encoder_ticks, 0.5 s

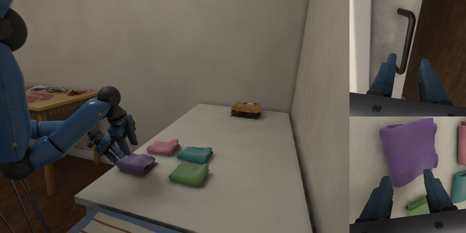R joints 10 -7 135 9 -106 59, 426 -244 912, 39 8 -92, 83 41 38, 47. L joints -12 1 85 47 -58 22, 505 -14 751, 34 -70 -62, -28 56 -78, 35. Torso joints 651. Base. Camera -40 -989 1287, 65 70 -28, 74 -68 2
2164,1966,3588,2149,840,2714,47,1913,2057,3010,2579,1389,2300,35,651,0,0,2048

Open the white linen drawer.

2164,1966,3588,2149,841,2714,47,1883,2081,2948,2588,1442,2291,35,651,0,0,2048
